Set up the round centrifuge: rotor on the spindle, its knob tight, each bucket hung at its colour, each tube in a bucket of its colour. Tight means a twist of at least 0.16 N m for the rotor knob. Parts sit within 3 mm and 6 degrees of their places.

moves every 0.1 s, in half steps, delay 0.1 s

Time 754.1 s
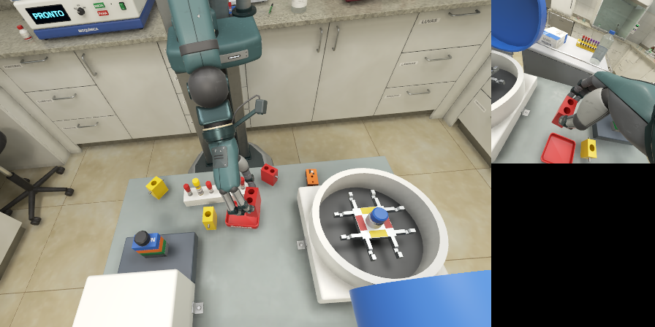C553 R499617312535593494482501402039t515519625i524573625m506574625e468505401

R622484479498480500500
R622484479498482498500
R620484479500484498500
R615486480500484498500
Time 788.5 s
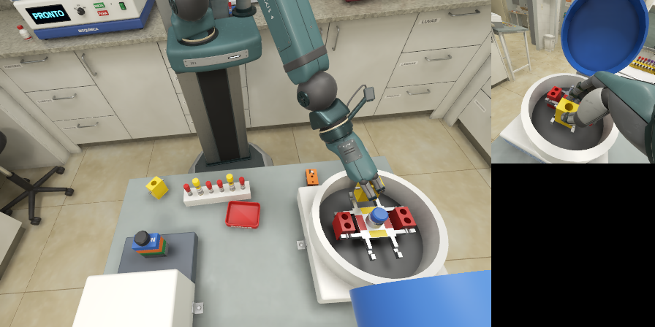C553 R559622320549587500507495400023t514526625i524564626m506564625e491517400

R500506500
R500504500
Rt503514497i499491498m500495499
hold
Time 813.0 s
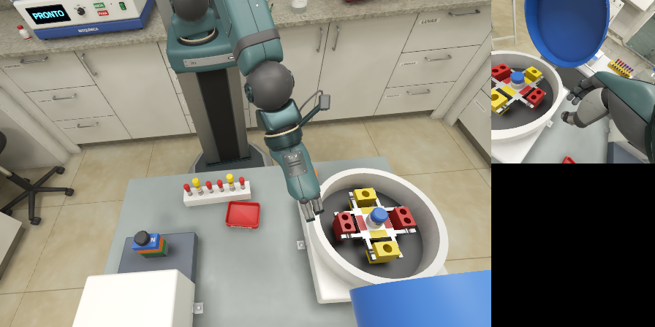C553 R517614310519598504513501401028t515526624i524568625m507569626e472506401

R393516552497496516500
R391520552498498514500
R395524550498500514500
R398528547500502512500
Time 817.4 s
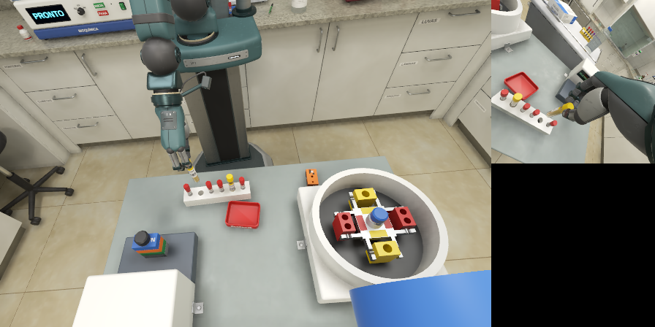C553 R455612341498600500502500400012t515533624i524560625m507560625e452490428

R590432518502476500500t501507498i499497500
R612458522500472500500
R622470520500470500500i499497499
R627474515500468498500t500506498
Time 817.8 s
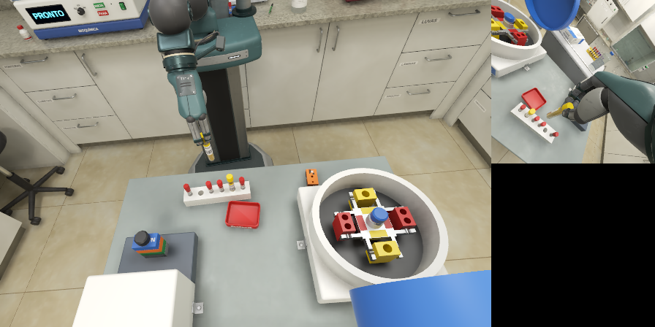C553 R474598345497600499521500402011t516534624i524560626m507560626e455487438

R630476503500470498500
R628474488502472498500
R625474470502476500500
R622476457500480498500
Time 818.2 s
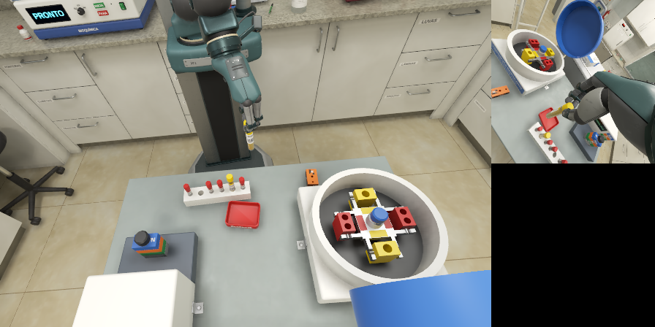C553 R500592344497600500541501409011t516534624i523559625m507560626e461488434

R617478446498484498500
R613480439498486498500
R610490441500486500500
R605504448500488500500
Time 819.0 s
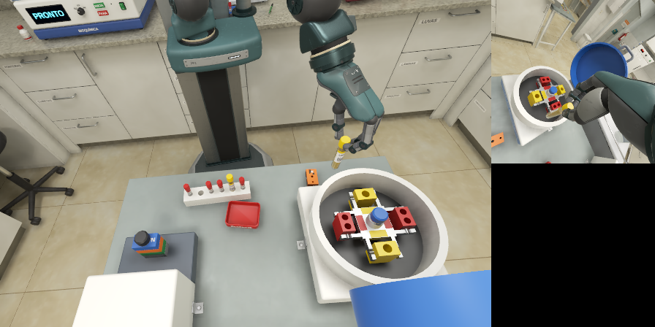C553 R543591324497600499559501419011t516534624i523559625m507560626e481503411

R576550485498492498500
R569548488498492498500
R548546492
R525540496500498500500
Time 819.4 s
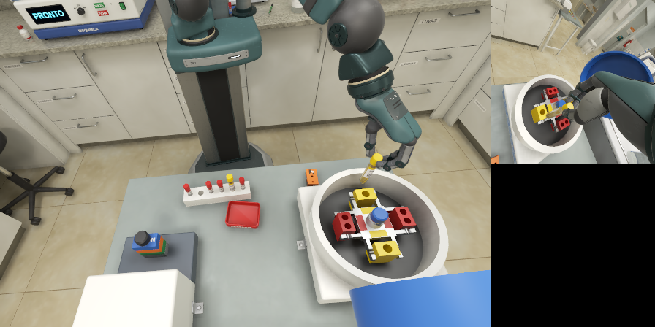C553 R558601321497600499564501423011t516534624i523559625m507560626e490512404

R510526500
R502512500
R500504502m499496498
hold
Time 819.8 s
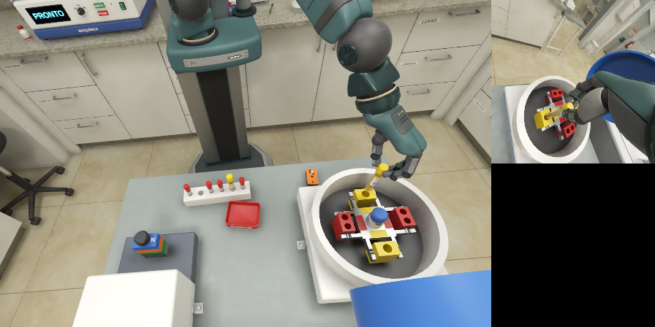C553 R560606320498600499564501423011t516534624i523559625m507560626e492514403

R500500500
hold
hold
R500508502494494499500
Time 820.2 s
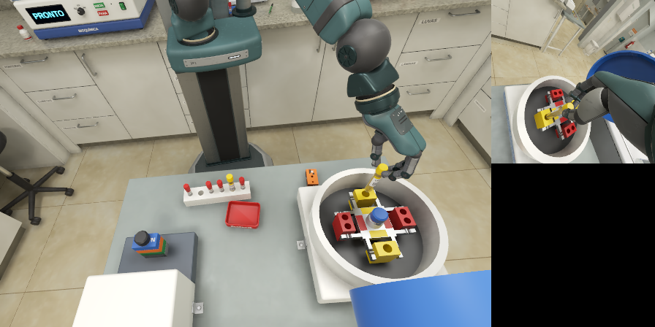C553 R561606320498600499564501423011t516533624i523559625m506559625e492514403

R500518502488490500500
R500528502
R500534500
R498540500
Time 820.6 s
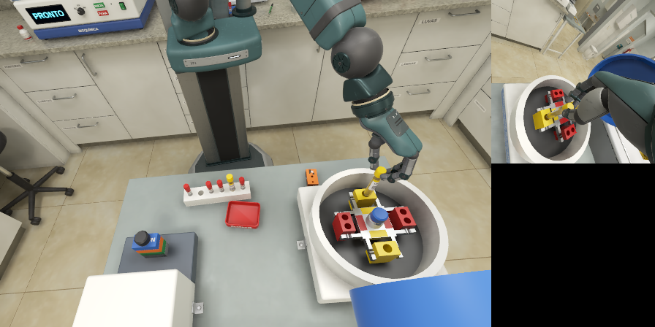C553 R561610321498600494567497426011t516533624i523559625m506559625e492515403

R498542500
R500542500
R500540500
R500526500
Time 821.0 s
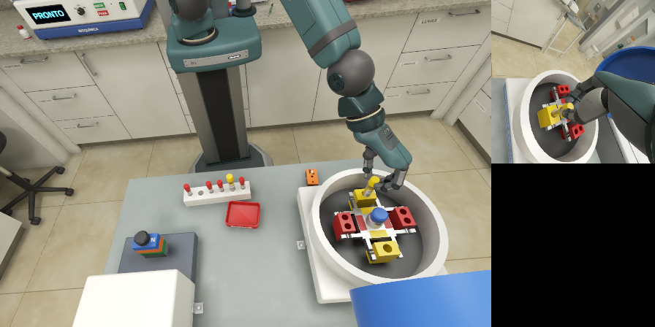C553 R561620320498600494567497426011t516533624i523559625m506559625e494519400

R500512502t499505499i500498500m500497499
R500504500t500502500i500499500m500499500
Rt500499500i500501500m500501500
Rt500497500i500503500m500503500
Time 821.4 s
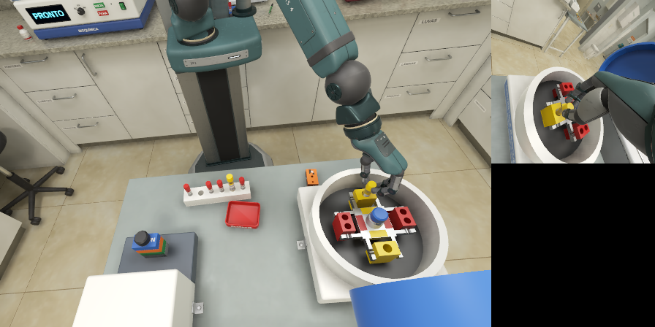C553 R561622321498600494567497426012t515533625i524560626m506560626e495520399

Rt500495500i500506500m500505500
Rt500494500i500506500m500507500
Rt500496500
hold
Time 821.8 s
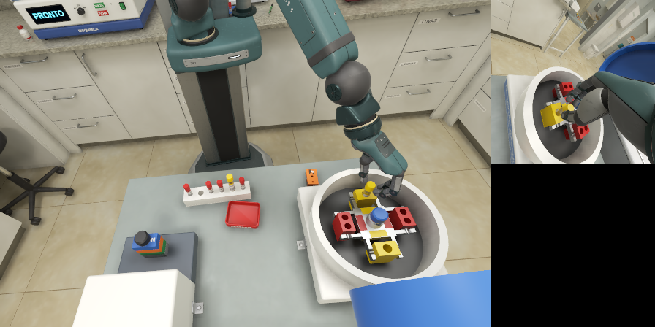C553 R561622320498600494567497426023t515527625i524566625m506566625e495520399

hold
R498496502
R487476504t500498500i500502500m501501500
R470454509500504500500
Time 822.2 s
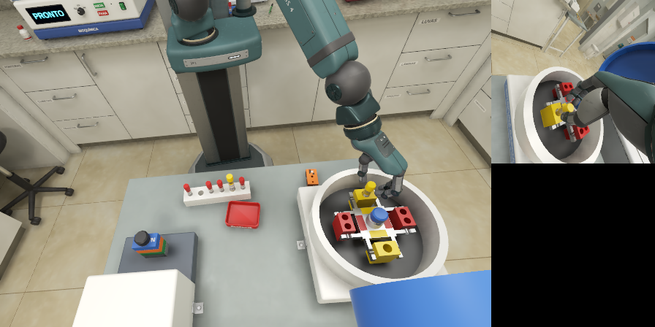C553 R560622321498600494567497426026t515527625i524567625m506568626e494519400

R436448517502508500500
R406456526502512500500
R389472529502516500500
R383488532502518500500
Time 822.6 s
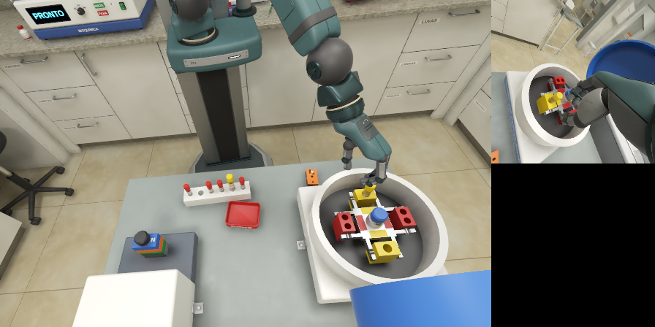C553 R545612325498600494562497422029t515525625i524569625m507568626e483506408

R381506531504518501500
R381520529504520501500
R381528527504520501500
R383532528504520501500
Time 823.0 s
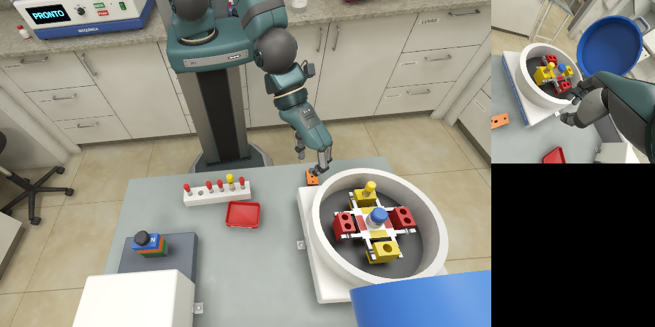C553 R520614332498600496550498414029t515525625i524569625m507568626e473499413

R389538527502520500500
R400542525502520500500
R411542521502518500500
R420544518502516500500
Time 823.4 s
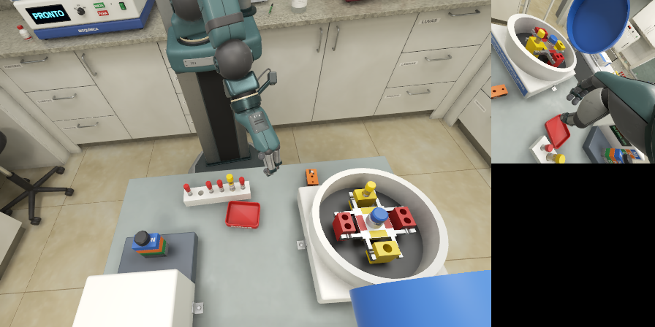C553 R498622338498600498537499407029t515525625i524569625m507568626e467498412

R426546517502514500500
R430548516502514500500
R441544514500512500500
R454534510500510500500
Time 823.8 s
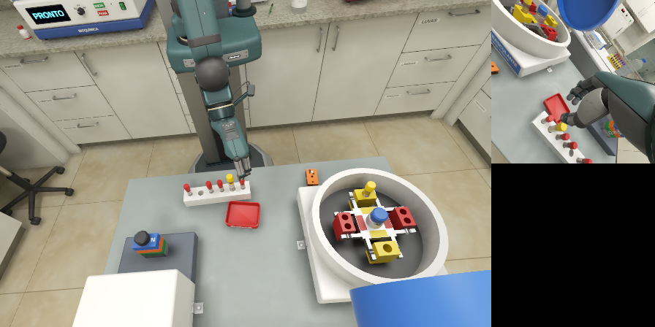C553 R483632342498600499526500403029t515525625i524569625m507568626e463501406

R470520507
R485508503500502500500
R494504501
hold
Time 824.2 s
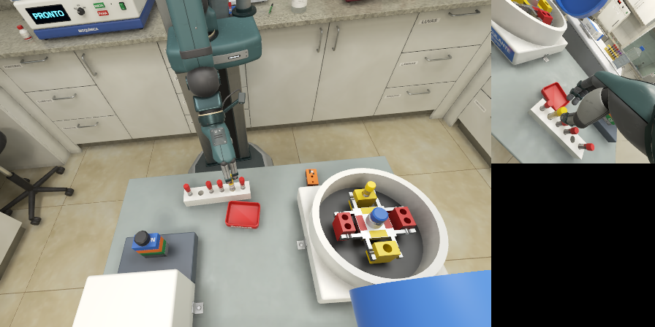C553 R478636343498600499522500402029t515525625i524569625m507568626e462502404

R498500500500500500500
hold
hold
hold
R498512498
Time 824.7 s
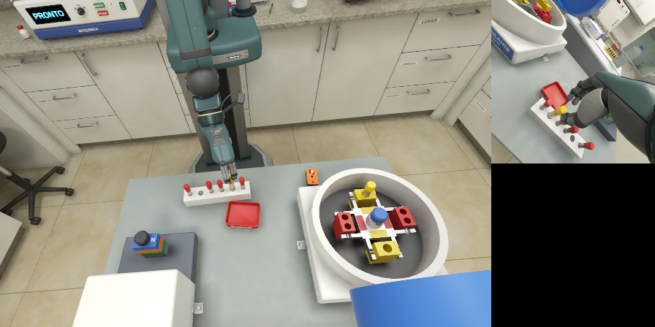C553 R477636343498600499522500402029t515525625i524569625m507568626e462502404

R498524498t500501500m500499500
R498530498t500505499i500498499m500497499
R498526500t500506500i500495500m500495500
R500516500500500500500m500495500
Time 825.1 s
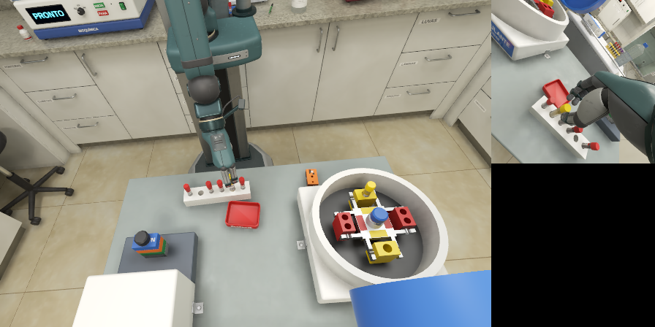C553 R477641343498600499522500402023t515529624i524567625m507566625e463506399

R500508500t500503500i500496500m500495500
R500502500t500504500i500495500m500495500
Rt500504500i500495500m500495500
Rt500504500i500495500m500495500
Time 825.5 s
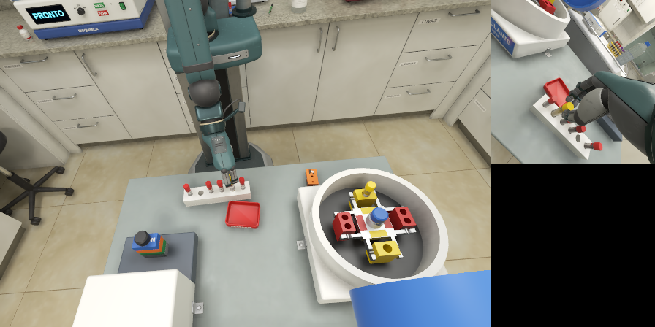C553 R477643343498600499522500402013t515532625i524561626m507560626e463506399

Rt500501500i500499500m500499500
R500496500t500505498i500499499m499498498
R500472500t501508497i499498499m499498498
R500446500
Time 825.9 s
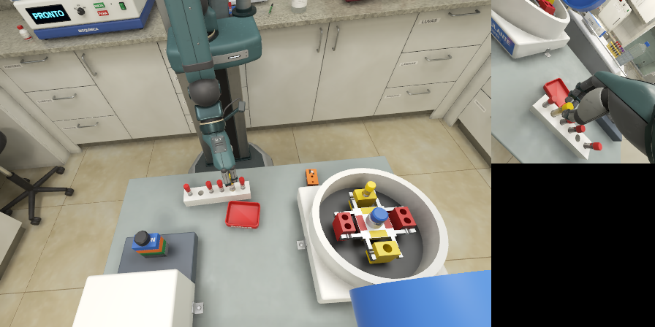C553 R477640343498600499522500402012t515533624i524560625m506559625e463505401

R500428502i499496499m500496499
R500418500t500506499
R500402498
R502386500
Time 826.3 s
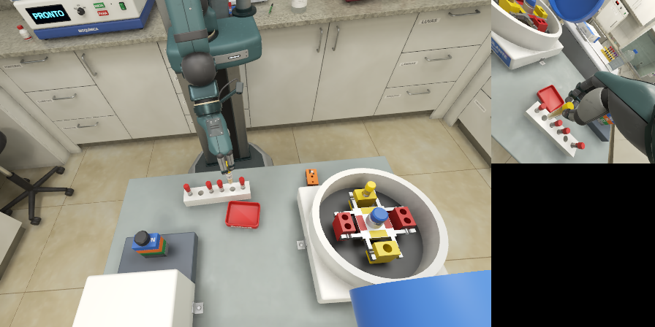C553 R477622343498600499522500402011t515533624i524560625m506559625e459494416

R510378502502498500500
R524382500502494500500
R555402502500486500500
R587424501500480500500
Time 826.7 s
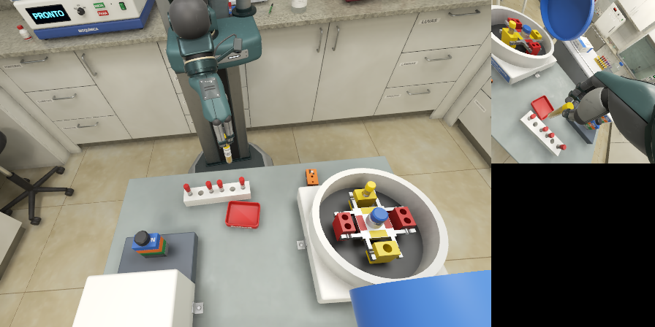C553 R483597343498600499527500404011t515533624i524560625m506559625e457488436

R609452503500474500500
R623478504500472500500
R630490501500472500500
R633494497500474498500
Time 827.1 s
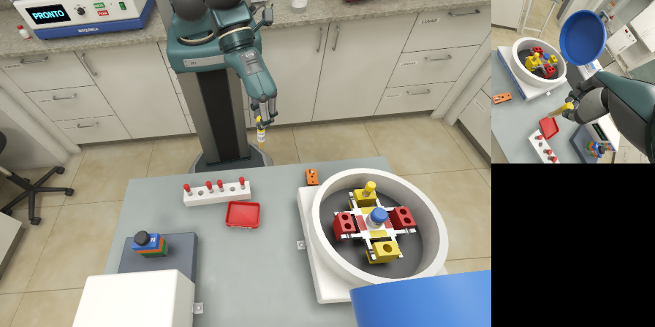C553 R507590343497600499546500411011t515533624i524560625m506559625e461488435

R630494487498478498500
R625494472498482498500
R616494452496486497500
R605494434495490495500
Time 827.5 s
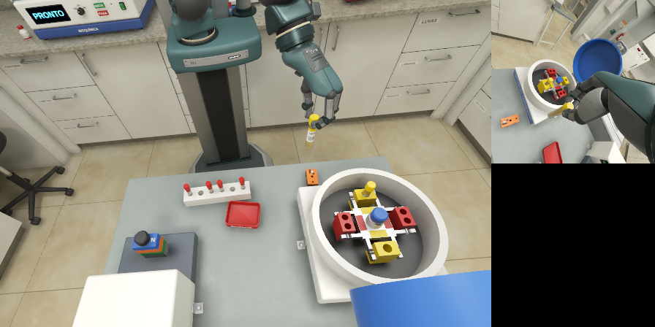C553 R533588337498600498558499419011t515533624i524560625m506559625e472493424

R592496417493496495500
R579496402493500495500
R562496393493502495500
R553496386491504494500
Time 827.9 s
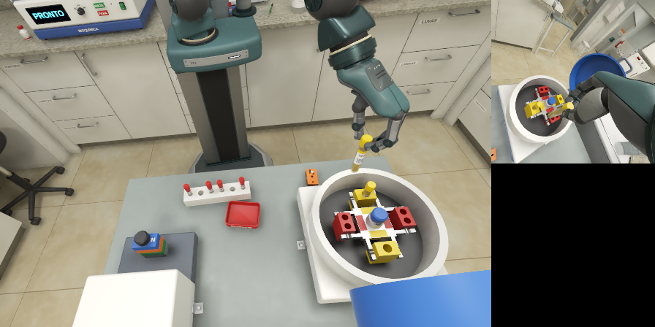C553 R550586317501600494559494420011t515533624i524560625m506559625e483504409

R548498383491504494500
R545504386493504495500
R537526405498504498500
R527552428504502503500
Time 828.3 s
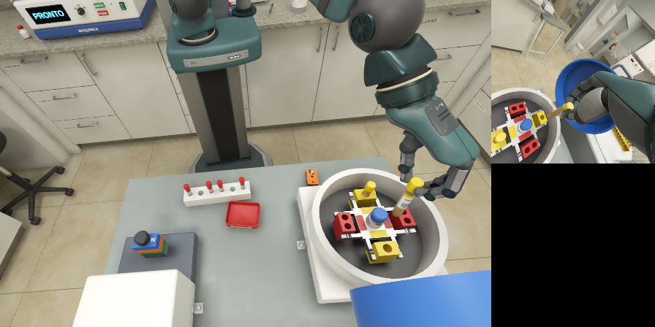C553 R559586296503599490557490419011t515533624i524560625m506559625e489518397

R514572458509502506500
R505580483511500506500t499507498m500497499
R501568496507500505500
R500550500
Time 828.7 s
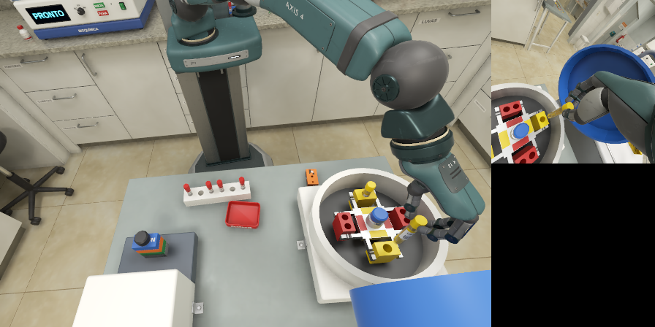C553 R562602289498600498557500418011t515533624i524560625m506559626e496543386

R498528500
R498512500500500500500
hold
R500502500
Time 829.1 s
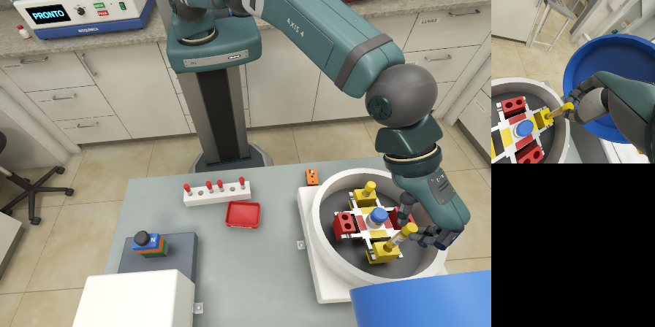C553 R562606289498600498557500418011t514533624i524560625m506559626e496544385

hold
hold
R500510500
R500520500498500500500
R500528500
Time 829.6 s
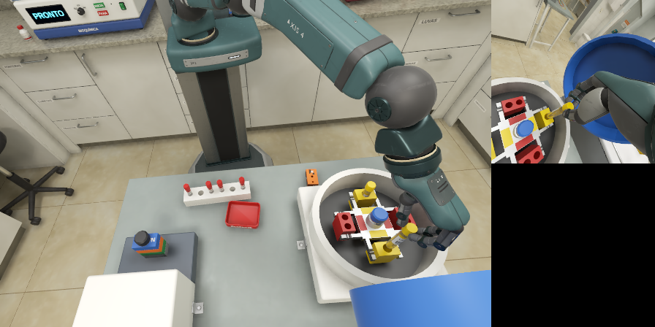C553 R562607289498600498557500418011t514533624i524560625m506559626e496544385

R500532500
R500538500
R500542500
R500542502
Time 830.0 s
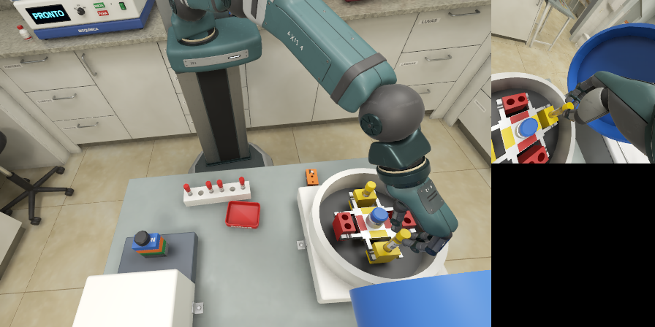C553 R562615289498600498557499418011t514533624i524560625m506559626e497547384

R500540502
R500526500
R500510498t501505499i500498500m500497499
R500504500t500502500i500499500m500499500
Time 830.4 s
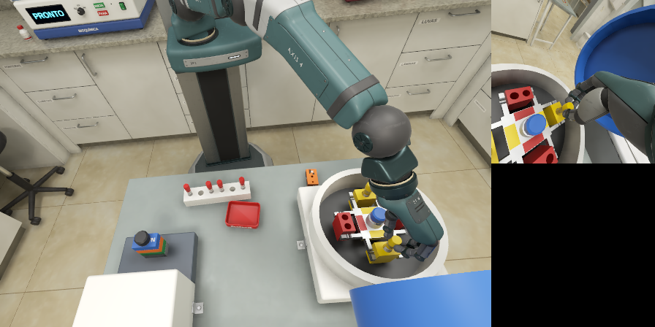C553 R562622289498600498557499418011t515533624i524560625m506559626e497549384

Rt500499500i500501500m500501500
Rt500497500i500503500m500503500
Rt500495500i500505500m500505500
Rt500493500i500507500m500509500
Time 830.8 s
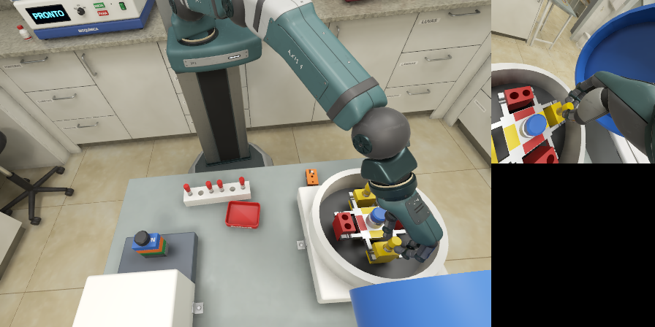C553 R562623289498600498557499418015t515531625i524562626m507561626e497550384

Rt500496500i500504500m500506500
hold
Rm500500499
hold
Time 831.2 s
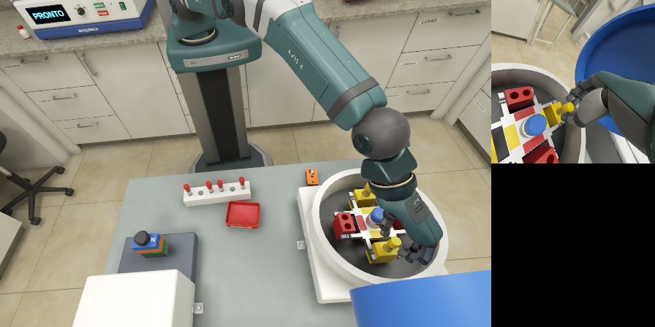C553 R562623289498600498557499418026t515526625i524567626m507568626e497550384

hold
hold
hold
hold
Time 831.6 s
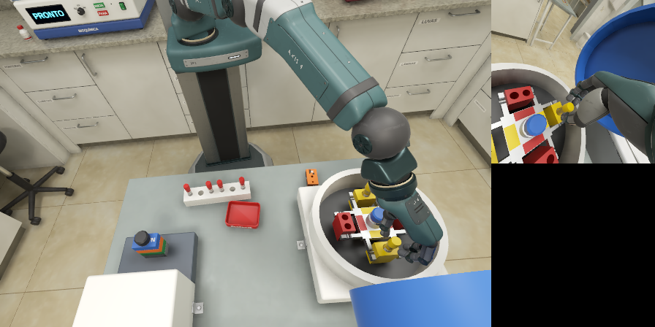C553 R562623289498600498557499418026t515526625i524567626m506567625e497550384

hold
hold
R491472506
R477444516500502500500
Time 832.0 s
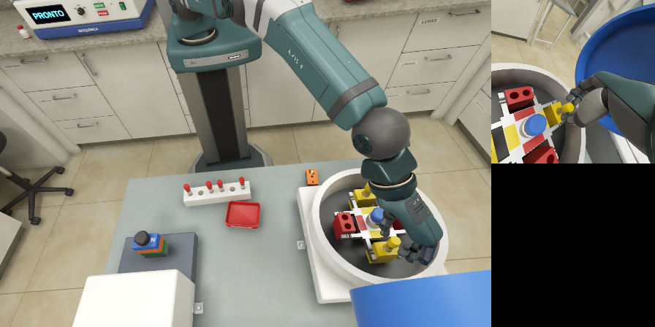C553 R562622289498600498557499418026t515526625i524567626m506567625e497547384

R451428534500504500500
R428430550500506500500
R414442562502506500500
R404462568502508500500
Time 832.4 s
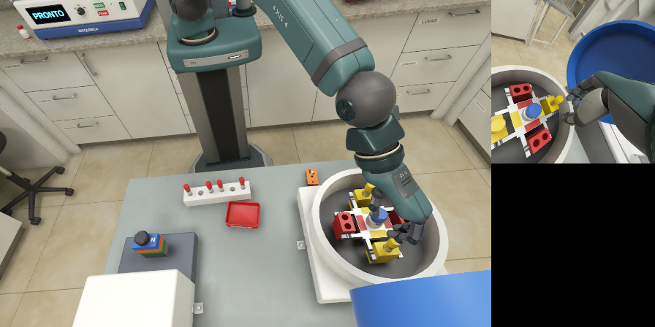C553 R550608297499600497554498416026t515526625i524567626m506567625e488522393

R402496568502508500500
R404526568502508502500
R405544566504510503500
R407552565504510501500
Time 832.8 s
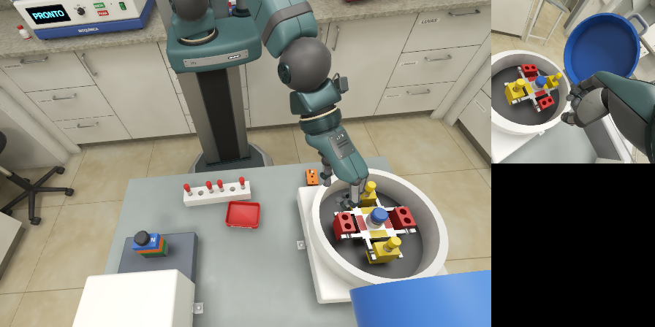C553 R532607310499600497550498413026t515526625i524567626m506567625e480509401

R407556563502510500500
R407558563502510500500
R417556556502510500500
R424556551502510500500
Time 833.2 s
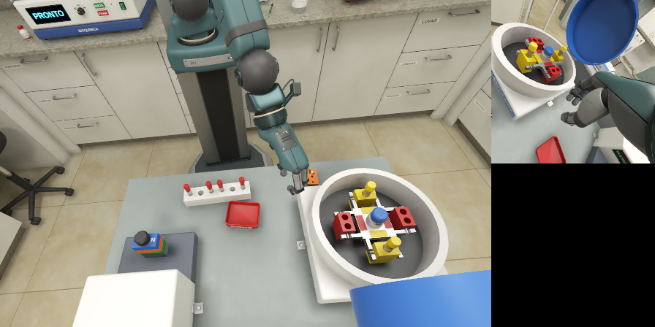C553 R510621326498600499542499409026t515526625i524567626m506567625e472503406

R431550544502510500500
R435548543502510500500
R438548542500510500500
R440548540500510500500
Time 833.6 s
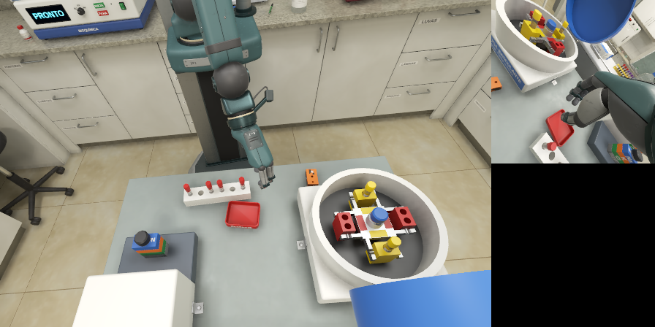C553 R496632337498600499534500406026t515526625i524567626m506567625e469503404

R447542533500508502500
R459534527502506502500
R475520516
R489510506500502500500
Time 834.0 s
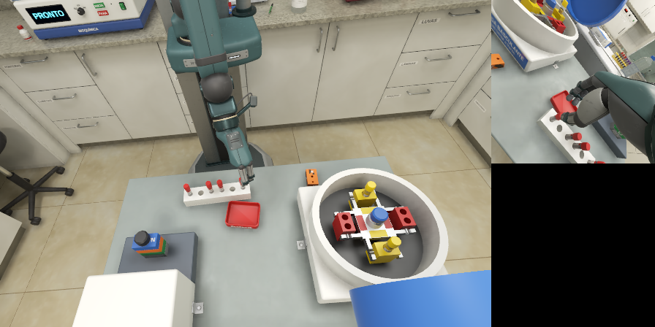C553 R486640344498600500529500404026t515526625i524567626m506567625e467505401

hold
hold
hold
hold
R500512498
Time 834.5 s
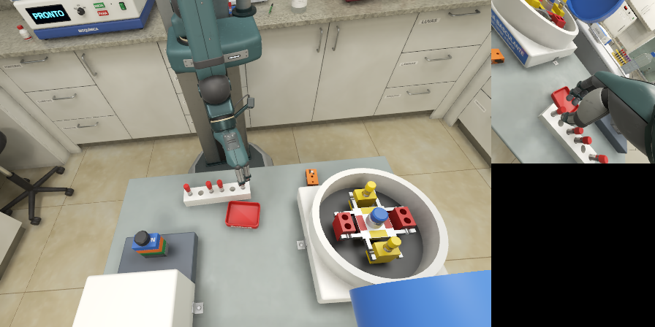C553 R485641344498600499529500404026t515526625i524567626m507567625e466506400

R500526498t501503500i500497500m500497501
R500530498t501505499i500497499m500499500
R500526500t500506500i500495500m500496500
R500516500t500505500i500495500m500495500
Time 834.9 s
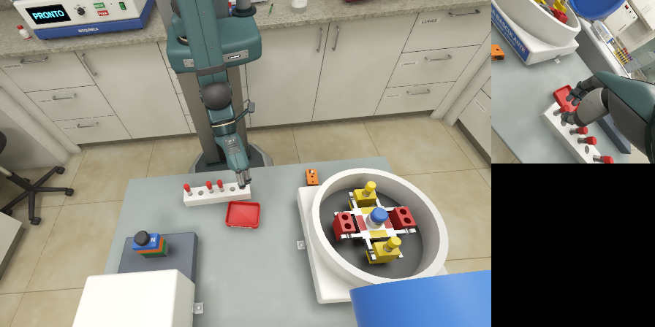C553 R485646344498600500529500404021t515529624i524564625m506566625e468510396

R500508500
Rt500504500i500494500m500495500
Rt500505500i500494500m500495500
Rt500501500i500494500m500495500
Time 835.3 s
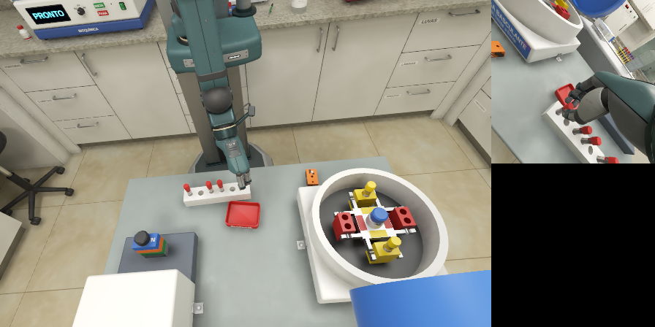C553 R485648344498600499529500404011t515534625i524559626m507560626e468511395

Rt500503499i499498499m500499499
R498496500t501508497i499497498m500498498
R498474500t501510497
R500448500i499496499m500497499
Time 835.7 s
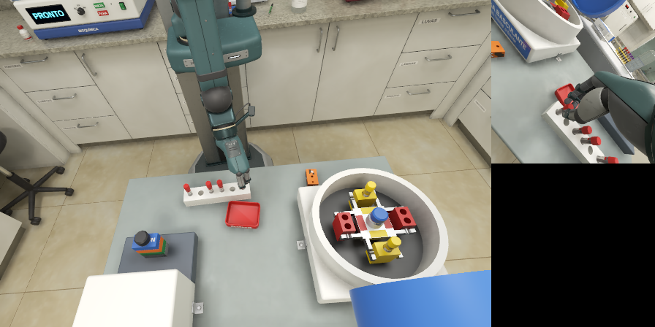C553 R485647344498600500529500404009t515534624i524557626m507559625e467509397

R507432497t501507498
R518426491500496500500
R534416480500494500500
R548406470502492500500
